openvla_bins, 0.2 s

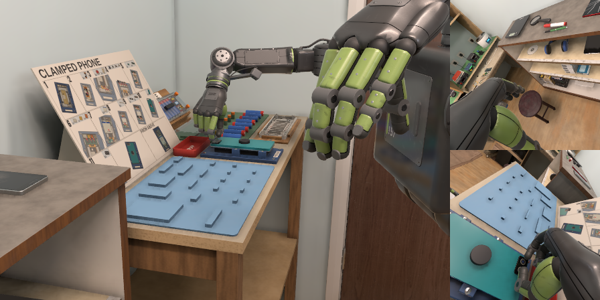R -25 -26 1284, 0 96 28, -30 27 -91, 6, tips 18 32 106, 18 63 108, 6 43 71, -10 39 64, -22 40 58. L 126 -18 443, -1 96 28, 81 -16 56, 96, tips 15 12 123, 21 -106 124, 4 -106 125, -13 -107 122, -28 -104 102. Base. Camera 388, 1 -96 -29

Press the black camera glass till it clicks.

128 128 128 128 128 128 20 128 127 128 128 128 128 128 128 131 128 128 129 128 128 128 128 128 128 128 128 128 255 128 128 128 128 128 128 128 128 128 128 128 128 128 128 128 128 128 128
